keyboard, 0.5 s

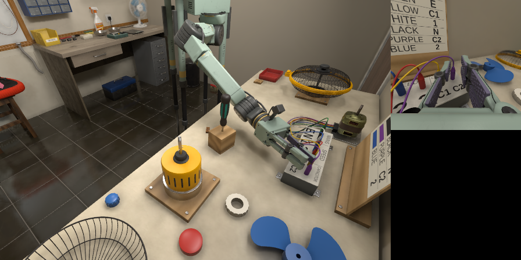R 277 372 362, 42 5 -91, -90 -7 -42, 23. Base. Camera 463, -1 61 79, 100 1 0

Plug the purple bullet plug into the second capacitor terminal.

> a29 r75 w44 e3 j2 z27
